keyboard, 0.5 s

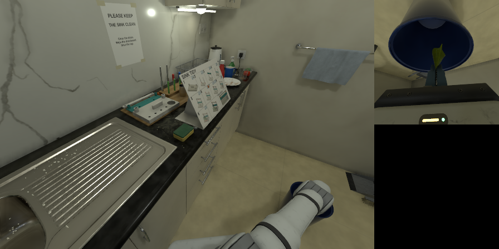R 834 966 481, 50 82 29, -51 1 86, 2. Base. Camera 1365, 0 61 80, 100 0 0

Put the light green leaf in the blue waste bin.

> d8 f22 s7 x1
